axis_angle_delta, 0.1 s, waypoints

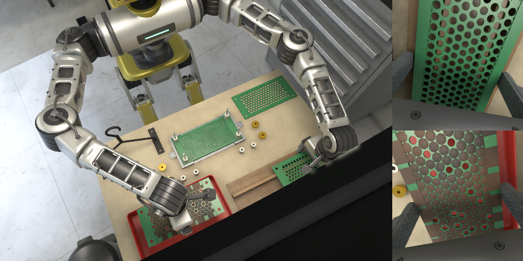R 568 -147 106, -1 0 -100, 100 -2 -1, 105. L 611 281 28, 0 0 -100, -100 0 0, 110. Base. Camera 705 -120 850, -41 14 -90, 43 90 -5

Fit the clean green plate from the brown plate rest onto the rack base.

right position: 1.3 -1.0 -3.1; rotation: -0.53 -0.85 0.09 0.4; gripper: 9.5
left position: 0.0 0.0 0.1; rotation: 0.24 0.04 0.97 0.7
base: 0.0 0.0 0.0
